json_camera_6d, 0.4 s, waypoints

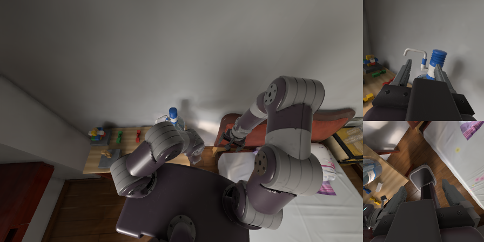R 274 140 755, 0 55 84, 86 43 -29, 94. L -50 45 838, -56 -74 37, 83 -47 31, 60. Base. Camera 1797, 0 -54 -84
{"right": {"position": [0.274, 0.140, 0.755], "rotation": [0.517, -0.716, 0.469, 0.856, 0.431, -0.286], "gripper": 0.094}, "left": {"position": [-0.050, 0.045, 0.838], "rotation": [0.054, -0.474, -0.879, 0.825, -0.474, 0.307], "gripper": 0.060}, "base": [0.000, 0.000, 0.000]}

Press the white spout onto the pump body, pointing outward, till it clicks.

{"done": true}
